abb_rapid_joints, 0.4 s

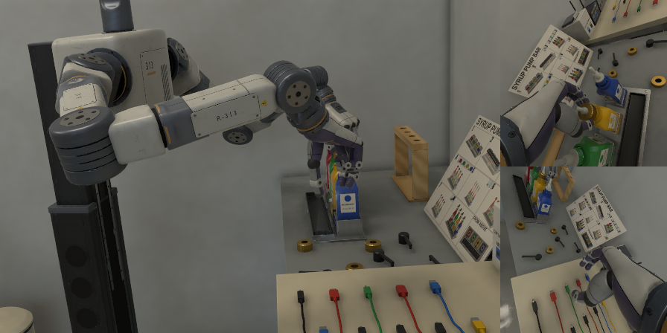R joints 65 63 -59 98 94 -65 -23, 559 -280 271, 0 1 -100, 61 79 1, 53, tips 15 13 124, 24 81 126, 7 81 125, -10 40 66, -21 39 59. L joints 25 40 -16 112 53 -83 -3, 529 241 196, 0 1 -100, -83 55 0, 30, tips 15 -22 124, 24 -68 125, 6 -67 125, -10 -43 56, -22 -42 51. Torso joints 735. Base. Camera 667 -1284 587, -24 94 -26, 97 23 -9
T_ROB_R: MoveAbsJ [65.4,63.2,-59.4,98.3,94.3,-65.0,-22.8], vmax, fine, tool0;
T_ROB_R: g_MoveTo 53.2;
T_ROB_R: Set_thumb [15.4,12.7,124.1];
T_ROB_R: Set_index [23.9,80.8,125.6];
T_ROB_R: Set_middle [6.6,80.9,125.0];
T_ROB_R: Set_ring [-9.5,40.2,65.6];
T_ROB_R: Set_little [-21.0,39.0,59.4];
T_ROB_L: MoveAbsJ [24.9,40.1,-15.6,112.5,53.0,-83.0,-3.2], vmax, fine, tool0;
T_ROB_L: g_MoveTo 30.3;
T_ROB_L: Set_thumb [14.7,-22.3,124.1];
T_ROB_L: Set_index [24.0,-68.2,125.0];
T_ROB_L: Set_middle [6.2,-67.0,125.0];
T_ROB_L: Set_ring [-10.0,-42.8,55.9];
T_ROB_L: Set_little [-21.9,-41.9,50.9];
Set_torso [734.8];
Set_base [0.0,0.0,0.0];

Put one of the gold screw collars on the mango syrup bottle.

T_ROB_R: MoveAbsJ [65.5,63.1,-59.4,98.2,94.3,-65.1,-22.8], vmax, fine, tool0;
T_ROB_R: Set_thumb [15.5,12.8,124.1];
T_ROB_R: Set_index [23.8,80.8,124.7];
T_ROB_R: Set_middle [6.6,81.0,124.9];
T_ROB_R: Set_ring [-9.6,40.4,64.9];
T_ROB_R: Set_little [-20.8,39.0,59.5];
T_ROB_L: MoveAbsJ [37.5,39.2,-22.1,92.3,81.4,-94.2,-55.1], vmax, fine, tool0;
T_ROB_L: g_MoveTo 15.2;
T_ROB_L: Set_thumb [17.6,-50.8,115.1];
T_ROB_L: Set_index [21.8,-53.1,121.0];
T_ROB_L: Set_middle [6.1,-54.0,120.1];
T_ROB_L: Set_ring [-10.2,-43.1,55.8];
T_ROB_L: Set_little [-21.5,-41.9,50.9];
